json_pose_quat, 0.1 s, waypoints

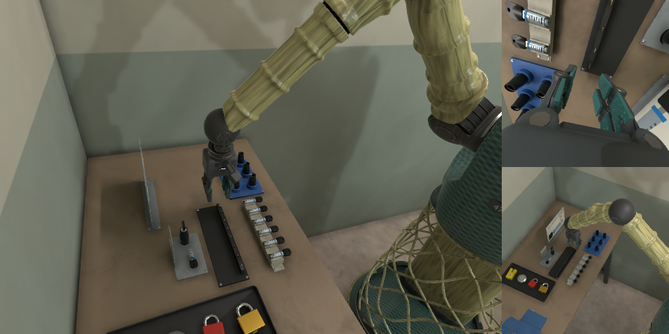R 707 -516 74, -4 -13 -99, 96 -28 0, 41. Base. Camera 1059 39 676, -51 -60 -61, -80 59 9
{"arm": {"position": [0.707, -0.516, 0.074], "rotation": [0.040, 0.799, 0.597, -0.057], "gripper": 0.041}, "base": [0.000, 0.000, 0.000]}

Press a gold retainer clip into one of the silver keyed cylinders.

{"arm": {"position": [0.707, -0.516, 0.073], "rotation": [0.038, 0.799, 0.597, -0.057]}, "base": [-0.001, 0.000, 0.001]}
